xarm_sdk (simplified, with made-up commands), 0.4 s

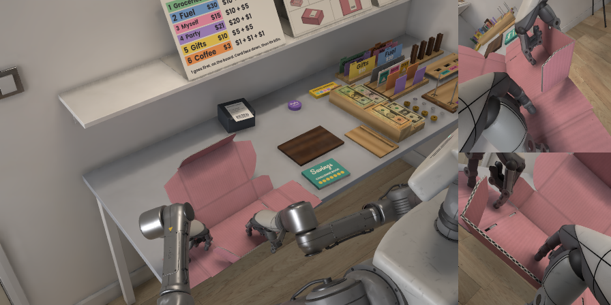R 574 8 13, 11 0 -99, 98 15 10, 51, tips 11 5 134, 17 97 136, 7 47 80, -11 44 71. L 652 189 19, 0 -1 -100, -10 100 -1, 32, tips 13 -17 134, 16 -85 135, 7 -47 80, -11 -43 72. Base. Camera -199 664 1198, 63 -45 -63, -60 -80 -3
right.set_servo_cartesian([574.2, 7.6, 13.1, 174.1, 1.2, 98.5])
right.set_gripper_position(415)
right.move_thumb(11.1, 5.3, 134.2)
right.move_index(16.9, 97.0, 135.8)
right.move_middle(6.9, 47.3, 80.1)
right.move_ring(-11.0, 43.6, 71.1)
left.set_servo_cartesian([651.6, 189.0, 18.8, -179.6, 0.2, -174.4])
left.set_gripper_position(266)
left.move_thumb(13.1, -17.1, 133.8)
left.move_index(15.6, -84.9, 135.5)
left.move_middle(6.8, -46.7, 80.2)
left.move_ring(-10.8, -43.5, 71.6)
base.move(0.0, 0.0, 0.0)

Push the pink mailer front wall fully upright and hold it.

right.set_servo_cartesian([565.6, 7.1, 0.2, 178.0, -0.1, 100.2])
right.set_gripper_position(313)
right.move_thumb(11.1, 5.7, 134.1)
right.move_index(17.8, 89.5, 135.8)
right.move_middle(6.9, 47.3, 80.2)
right.move_ring(-11.0, 43.7, 71.1)
left.set_servo_cartesian([651.1, 189.2, 17.9, -179.6, 0.1, -174.4])
left.set_gripper_position(78)
left.move_thumb(13.7, -27.3, 132.5)
left.move_index(16.6, -75.1, 134.0)
left.move_middle(6.8, -46.7, 78.1)
left.move_ring(-10.8, -43.5, 70.0)
base.move(-0.1, 0.0, 0.0)
